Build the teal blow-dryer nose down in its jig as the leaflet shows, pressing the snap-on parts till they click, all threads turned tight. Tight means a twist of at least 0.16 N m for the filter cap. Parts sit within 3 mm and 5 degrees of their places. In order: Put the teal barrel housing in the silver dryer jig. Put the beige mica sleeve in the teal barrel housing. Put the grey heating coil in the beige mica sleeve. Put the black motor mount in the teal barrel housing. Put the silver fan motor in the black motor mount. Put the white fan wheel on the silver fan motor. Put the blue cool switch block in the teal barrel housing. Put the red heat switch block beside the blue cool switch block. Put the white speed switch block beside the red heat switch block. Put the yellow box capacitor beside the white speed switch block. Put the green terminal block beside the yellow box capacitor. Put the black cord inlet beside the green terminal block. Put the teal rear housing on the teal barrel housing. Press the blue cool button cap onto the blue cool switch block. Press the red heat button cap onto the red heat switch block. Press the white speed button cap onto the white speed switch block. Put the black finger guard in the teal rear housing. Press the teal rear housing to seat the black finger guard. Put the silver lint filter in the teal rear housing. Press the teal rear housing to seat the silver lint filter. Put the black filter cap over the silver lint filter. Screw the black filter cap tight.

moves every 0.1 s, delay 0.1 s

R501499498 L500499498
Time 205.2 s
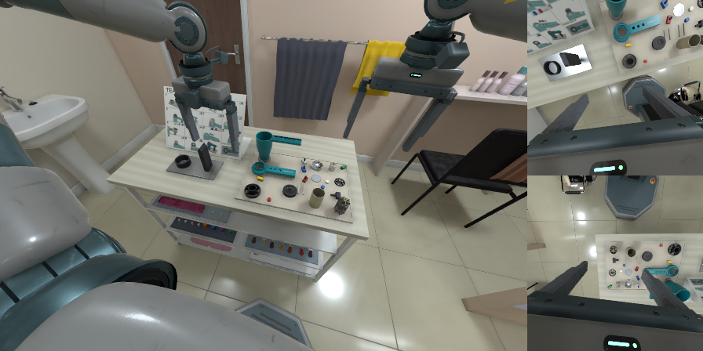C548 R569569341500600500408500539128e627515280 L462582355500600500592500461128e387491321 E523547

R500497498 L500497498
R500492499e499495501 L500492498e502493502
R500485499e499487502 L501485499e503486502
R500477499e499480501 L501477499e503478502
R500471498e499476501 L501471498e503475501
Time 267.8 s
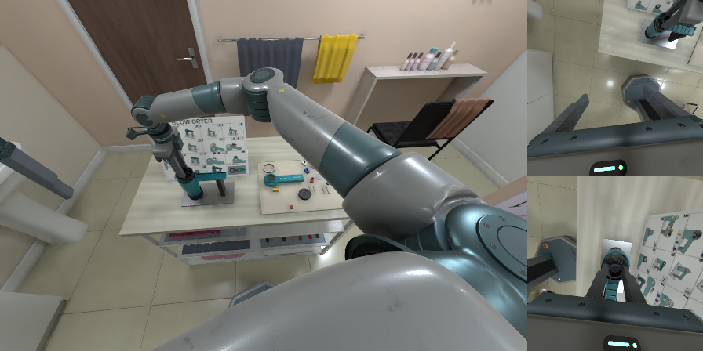C552 R417640361500600500492500600033e501556352 L383579290500600500591500541128e356488212 E476552

R502501500
hold
hold
hold
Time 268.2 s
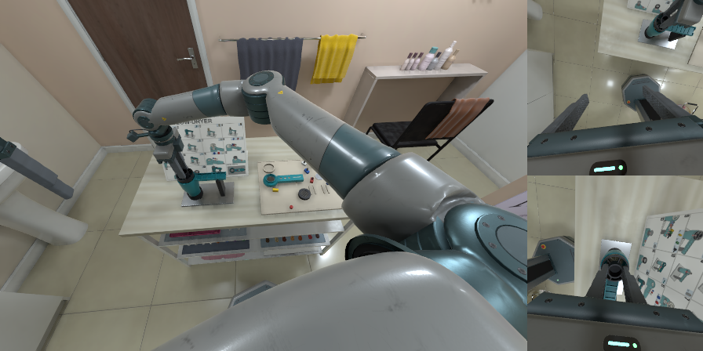C552 R417641361500600500492500600033e501556352 L382578290500600500591500541128e356488212 E476552

hold
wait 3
R502499499
R503498499
hold
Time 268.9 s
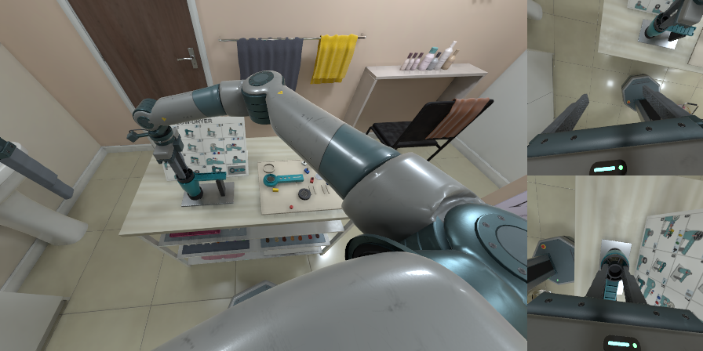C552 R417641361500600500492500600033e501556352 L382579290500600500591500541128e356488212 E476552

hold
hold
hold
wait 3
R501501499
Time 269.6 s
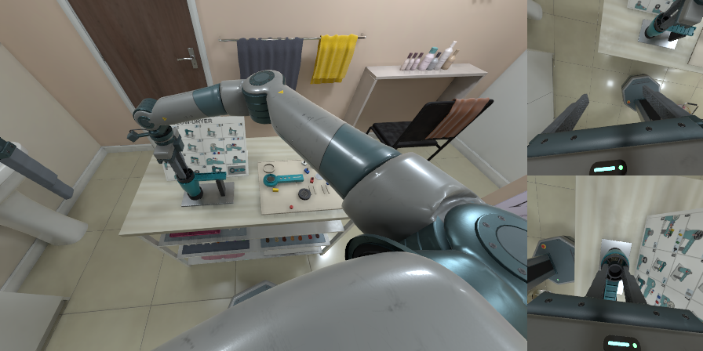C552 R418641361500600500492500600033e501556352 L382579290500600500591500541128e356488212 E476552

R501503499
R501505499
R502506500500501500500
R502506500
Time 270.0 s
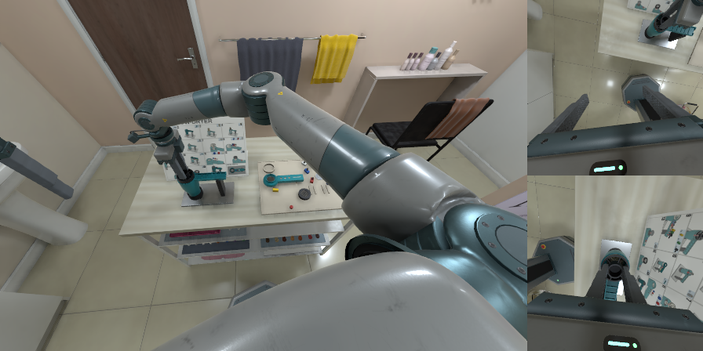C552 R417642361500600500492500600033e501556352 L382579290500600500591500541128e356488212 E476552

R502506500
R502506499
R502506499
R502506499
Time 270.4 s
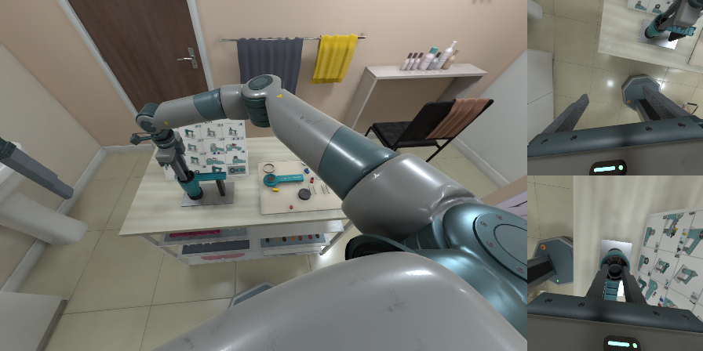C552 R418645361500600500493500600033e501558351 L382579290500600500591500541128e356488212 E476552

R501506500
R501506500
R501506499
R502506499
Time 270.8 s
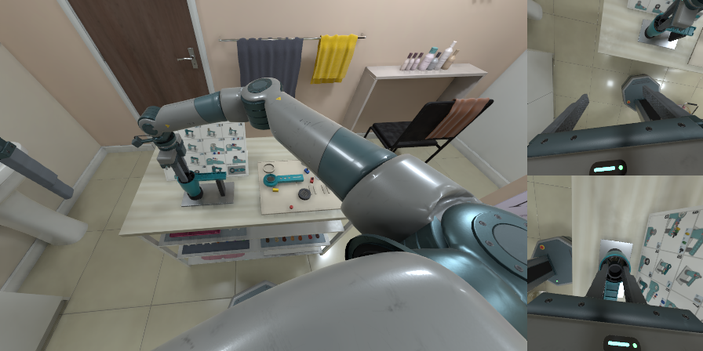C552 R418648361500600500493500600033e500560351 L382579290500600500591500541128e356488212 E476552

R502506499
R502506500
R501506500
R501506499
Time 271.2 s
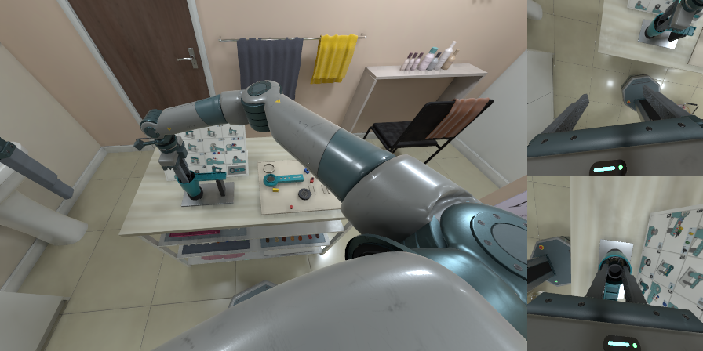C552 R418650362500600500493500600033e500562351 L382579290500600500591500541128e356488212 E476552

R501506499
R502506499
R502506499
R502506499
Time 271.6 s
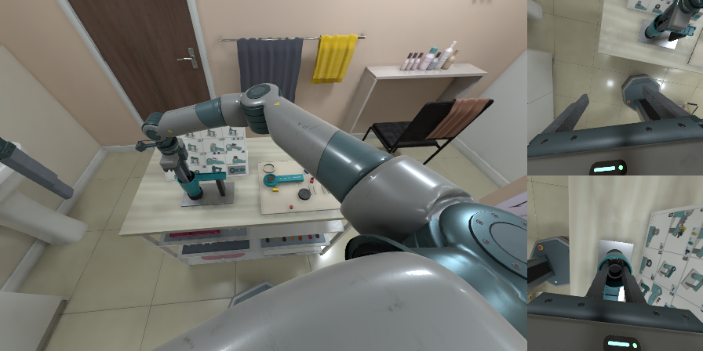C552 R418653362500600500493500600033e500563351 L382579290500600500591500541128e356488212 E476552

R501506499
R501506499
R501506499
R502499499
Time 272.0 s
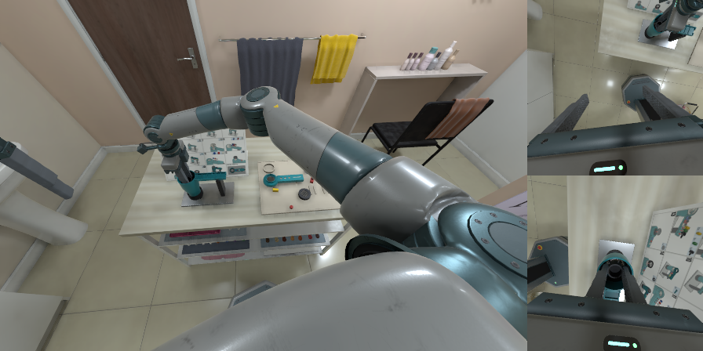C552 R417655361500600500493500600033e499564350 L382579290500600500591500541128e356488212 E476552

hold
hold
R501499500
hold
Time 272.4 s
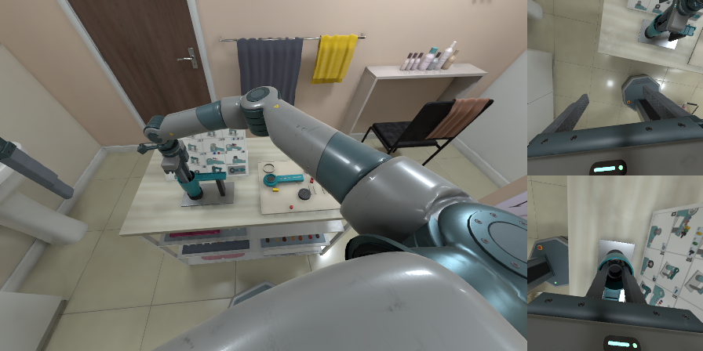C552 R418655361500600500493500600033e500564350 L382579290500600500591500541128e356488212 E476552

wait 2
R502500499
R502503499
R502505499
R502499499
hold
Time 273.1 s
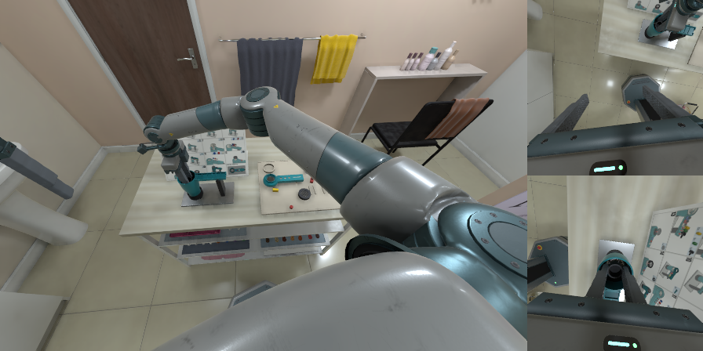C552 R417655362500600500493500600033e499564350 L382579290500600500591500541128e356488213 E476552

hold
R501499500
hold
hold
hold
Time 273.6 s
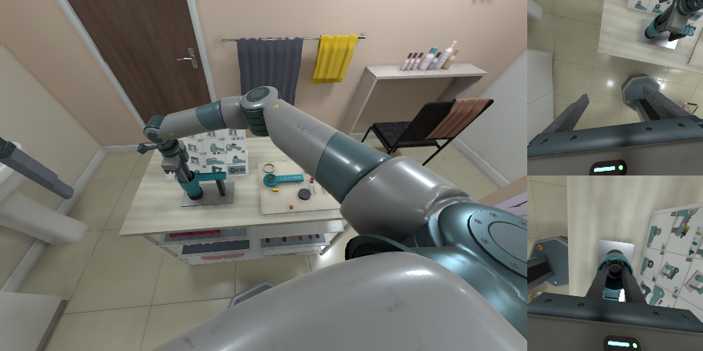C552 R417655361500600500493500600033e499564350 L382578290500600500591500541128e356488212 E476552

R502497499
R502495499
R502493500
R501493499
R501495499
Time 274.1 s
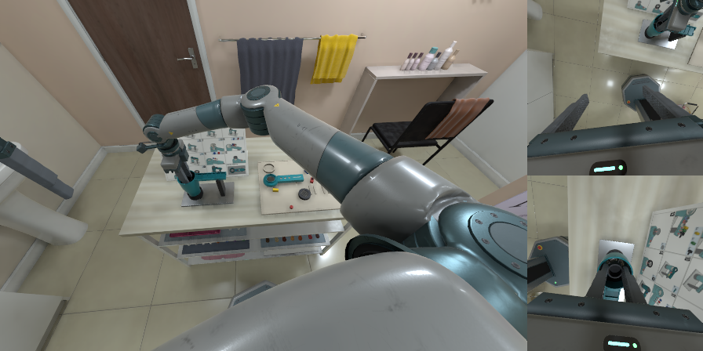C552 R418653361500600500493500600033e500564350 L382579290500600500591500541128e356488212 E476552

hold
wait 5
R502500499
R502502499
R502504500
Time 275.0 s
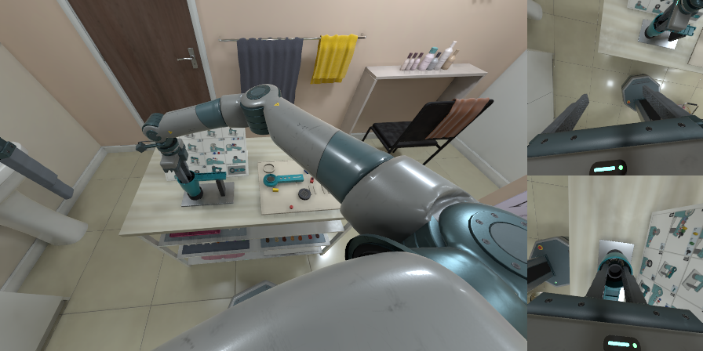C552 R418653361500600500493500600033e500563351 L382579290500600500591500541128e356488212 E476552

R502506500
R501505500
hold
R502499499
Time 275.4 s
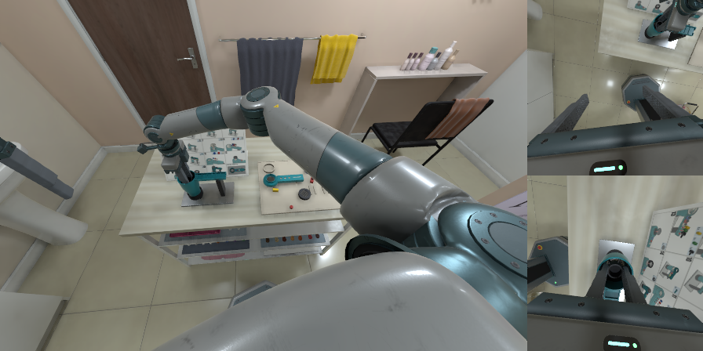C552 R418655361500600500493500600033e500564350 L382579290500600500591500541128e356488212 E476552

hold
hold
R501499500
hold
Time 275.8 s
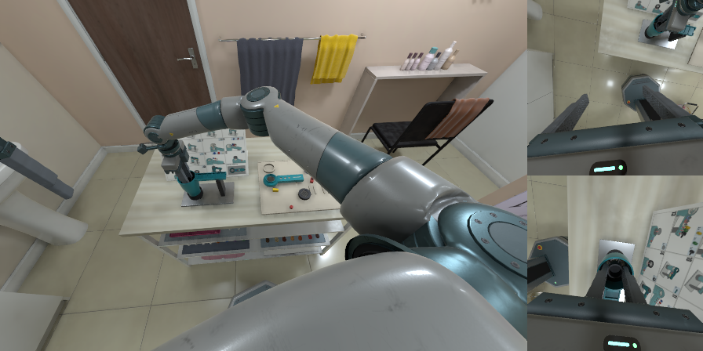C552 R418655361500600500493500600033e500564350 L382579290500600500591500541128e356488212 E476552

hold
R501499499500500500510
R501499499500499500506
hold
hold
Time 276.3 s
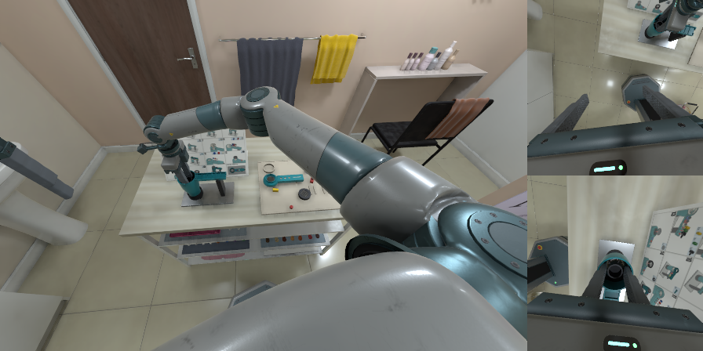C552 R418655361500600500492500600039e499564350 L382579290500600500591500541128e356488212 E476552

hold
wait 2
R502492500
R502484500
R502471500
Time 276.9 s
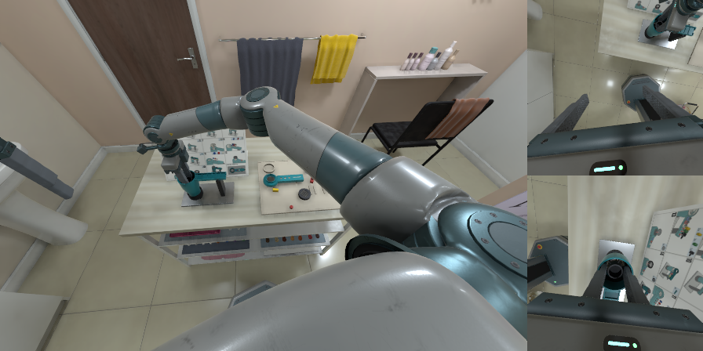C552 R418654361500600500492500600039e500563350 L382579290500600500591500541128e356488212 E476552

R504464499
R513465501
R525473506500500500503
R543484511
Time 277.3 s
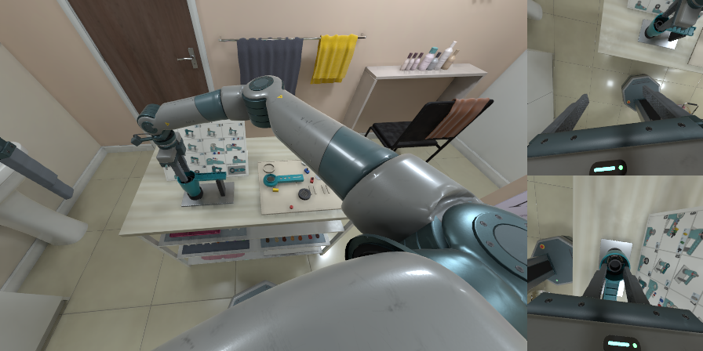C552 R420643362500600500492500600040e504556354 L383579290500600500591500541128e356488212 E476552

R557493516
R566499518
R569502518
R570504518
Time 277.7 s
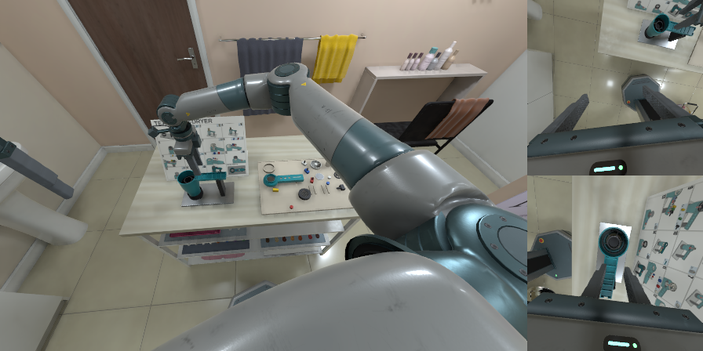C552 R438641367500600501492499600042e524554361 L383578290500600500591500541128e356488212 E476552

R569505518
R569506518
R569507518e560499505
R569509518 Le500500504
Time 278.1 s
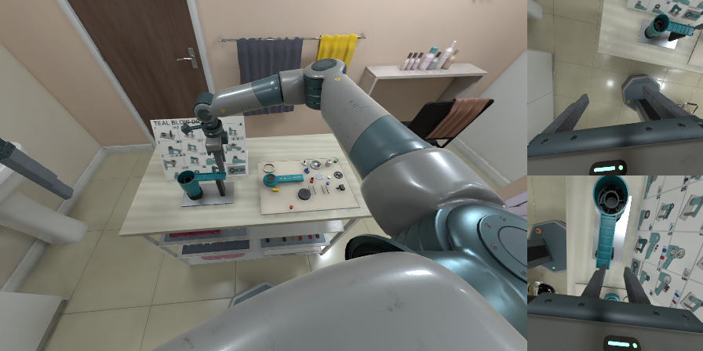C552 R461643374499600500492500600042e546554365 L382579290500600500591500541128e355488212 E476552

R569510518
R569512517
R569510518e555502494
R568511518
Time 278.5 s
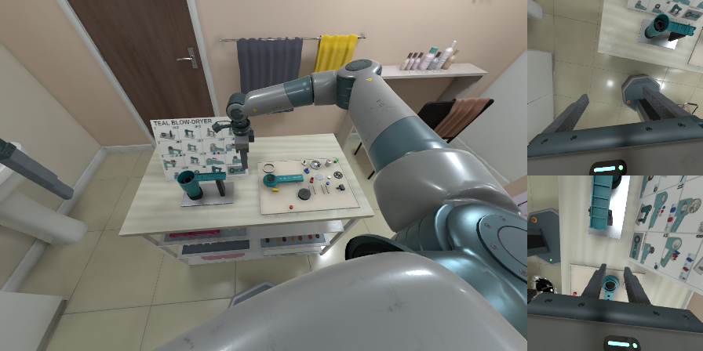C552 R484646380500600500492500600042e567554364 L382579290500600500591500541128e355488212 E476552

R568511518
R568511518
R568511518
R568511518
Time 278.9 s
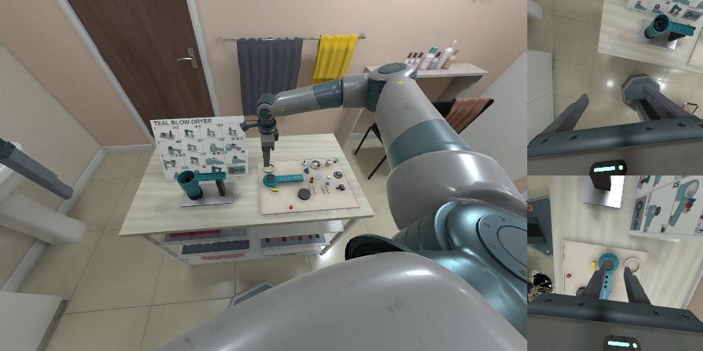C552 R507650387500600500492500600042e586556359 L382578290500600500591500541128e355489212 E476552

R568512518e543501483
R568512518
R567511518
R567510518
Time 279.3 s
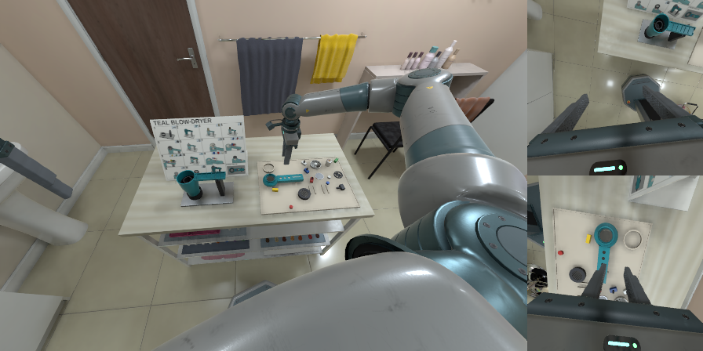C552 R530654393500600500492500600042e601555353 L382578290500600500591500541128e355488212 E476552

R568511517
R568511517
R568511517e525502483
R567511518
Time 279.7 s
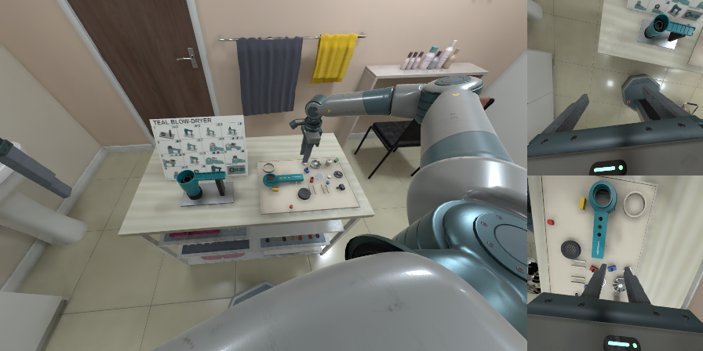C552 R553658400500600500492500600042e613557346 L382577290500600500591500541128e355488212 E476552

R566511518
R563511517
R557509515
R545506511
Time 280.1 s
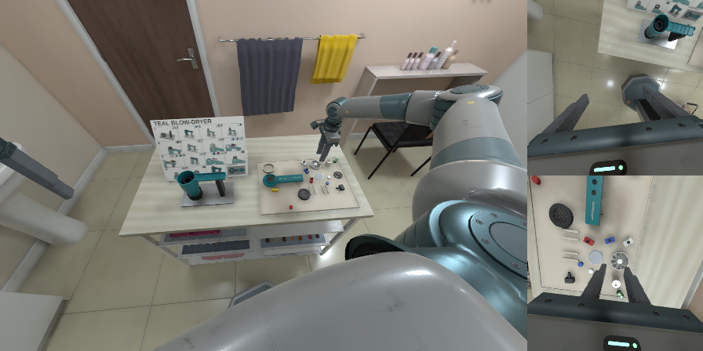C552 R576663406500600499492501600042e619560341 L382579290500600500591500541128e355489212 E476552

R531504507
R516501504
hold
hold
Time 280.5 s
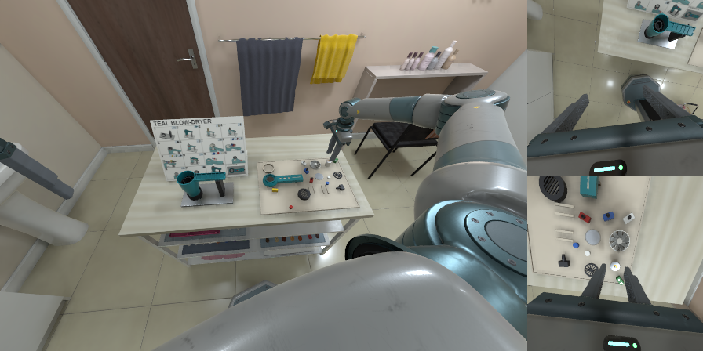C552 R586665409500600500492500600042e620560340 L382579290500600500591500541128e355489212 E476552

hold
hold
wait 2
R499499498
R498499498
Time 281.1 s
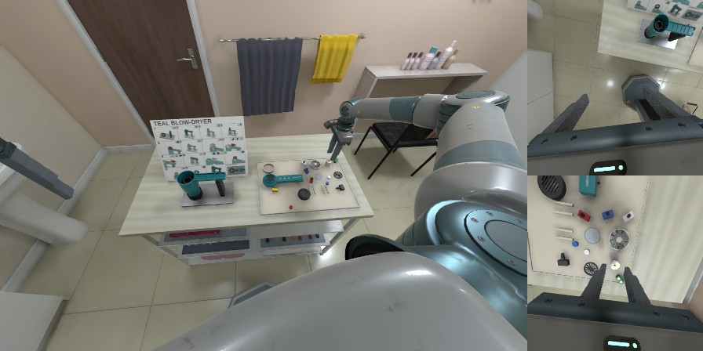C552 R586665409500600500492500600042e620560340 L382579290500600500591500541128e355489212 E476552

hold
hold
hold
hold
hold
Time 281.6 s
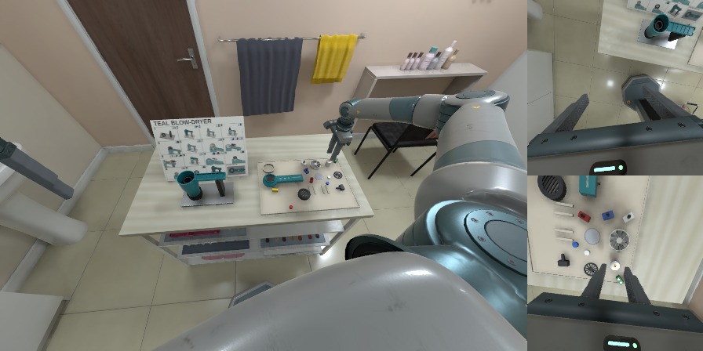C552 R586665409500600500492500600042e620560340 L382579290500600500591500541128e355489212 E476552

hold
R500503498
R501509498
R501518498
R501524499
R500524499
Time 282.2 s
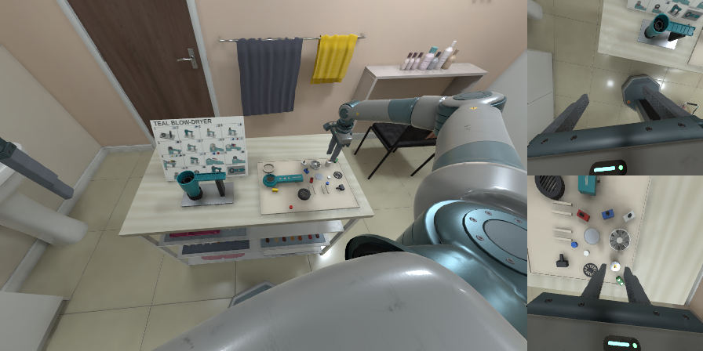C552 R586669409500600500492500600042e619563341 L382579290500600500591500541128e355489212 E476552

R499519499
R500511498501501500500
R500504498
hold
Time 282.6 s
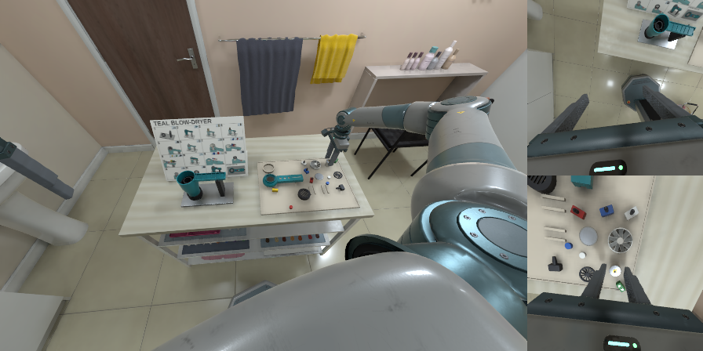C552 R586675409500600500492500600042e617565341 L382579290500600500591500541128e355489212 E476552

hold
hold
R500498499500500499460
R500498499500500499460
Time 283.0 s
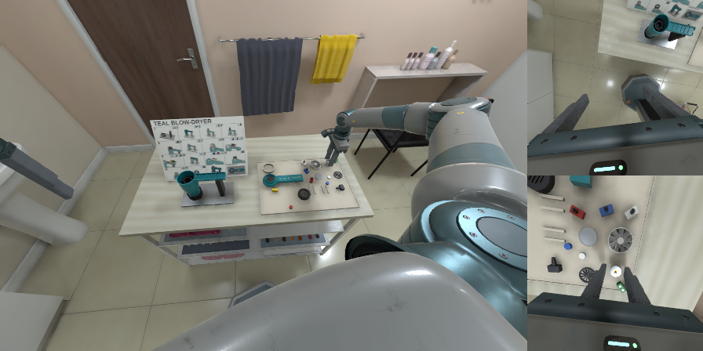C552 R586676409500600500493500600037e617565341 L382579290500600500591500541128e355489212 E476552

R500499499500500500473
hold
hold
hold
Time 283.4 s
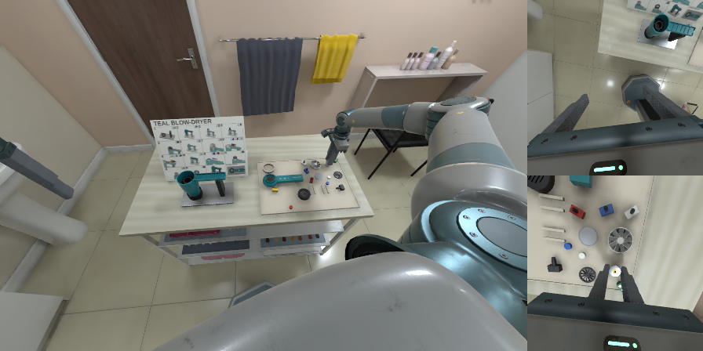C552 R586676409500600500493500600027e617565341 L382579290500600500591500541128e355489212 E476552

hold
R499492499
R499484499
R496474498e504487499
R491468496
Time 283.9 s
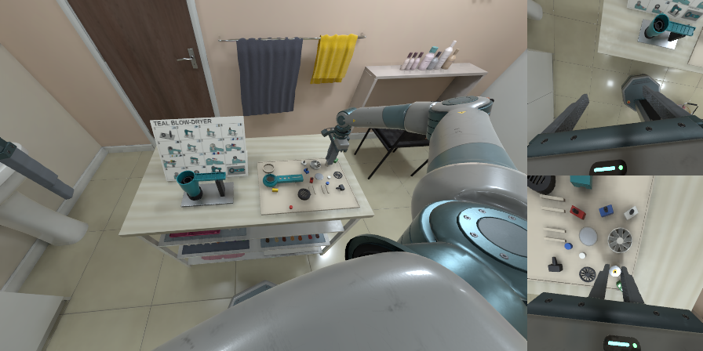C552 R586673409500600500493500600027e618563340 L382579290500600500591500541128e355489212 E476552

R475467491
R458469487
R444475483
R437479482
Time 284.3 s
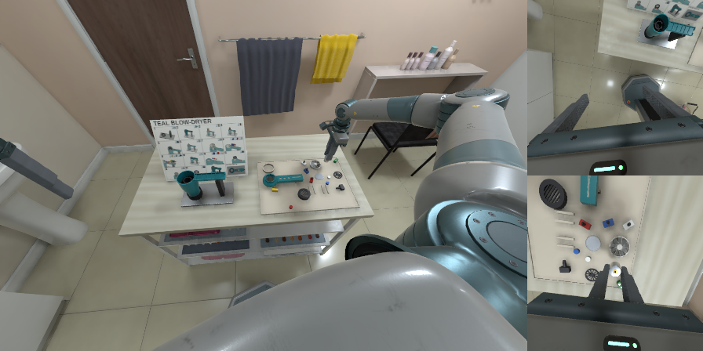C552 R577663406500600501493499600027e618559341 L382578290500600500591500541128e355488212 E476552

R434482481e477493518
R433483480e473493520
R433483479e470493521
R433483479
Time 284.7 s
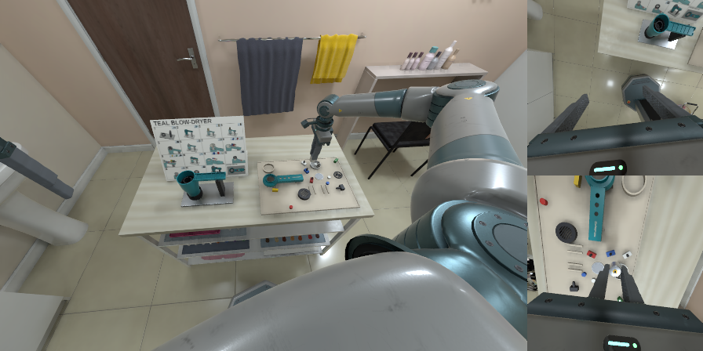C552 R554657400500600501493499600027e611556347 L382578290500600500591500541128e355488212 E476552

R434483480
R434483480
R433483480
R433483480e454493522
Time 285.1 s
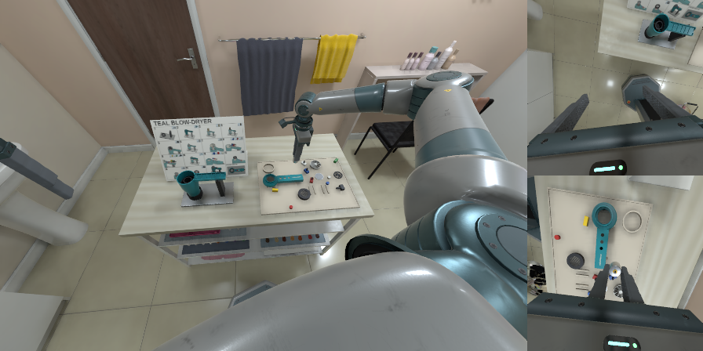C552 R532651393500600501493499600027e599555354 L382579290500600500591500541128e355488212 E476552

R433484480
R434483480
R434483480
R434483480
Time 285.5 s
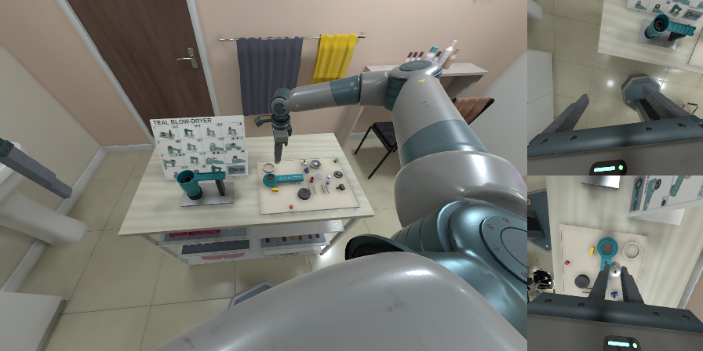C552 R509645387500600500493500600027e583552360 L382578290500600500591500541128e355488212 E476552

R434484480
R434483480e441494511
R434483480e440492508
R434483480
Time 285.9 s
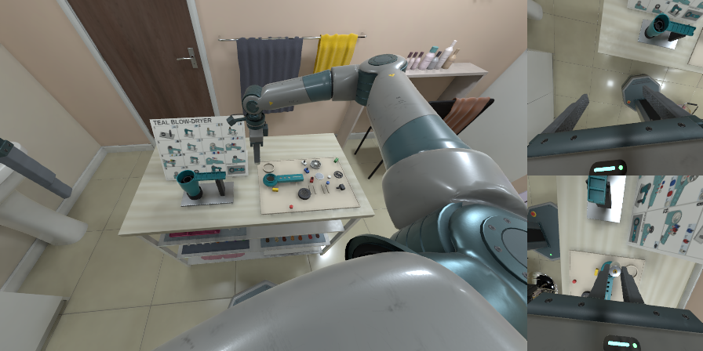C552 R489641381500600500493500600027e569551364 L382578290500600500591500541128e355488212 E476552

R434485480
R434486480
R434488481
R434490480
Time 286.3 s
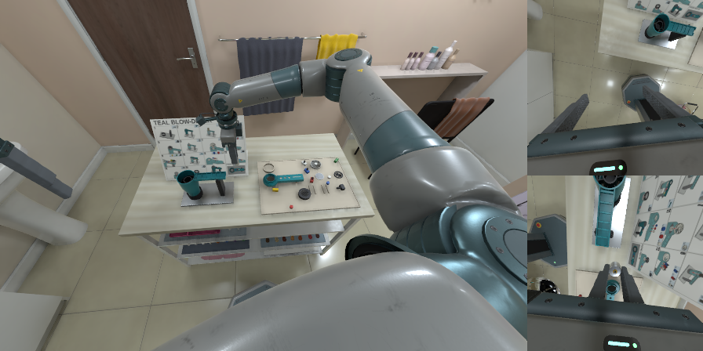C552 R463635374501600500493500600027e543548365 L382578290500600500591500541128e356488212 E476552

R433492480
R433493480
R434495480
R436496480e434504478
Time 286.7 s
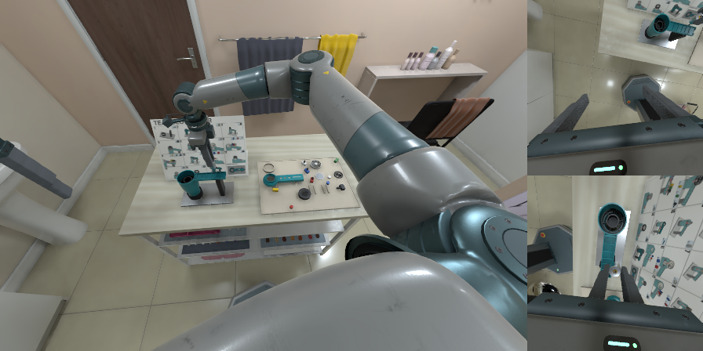C552 R440633368501600500493500600027e520549360 L382578290500600500591500541128e356488212 E476552

R444500483e441504476
R453504486
R469514491
R482521494
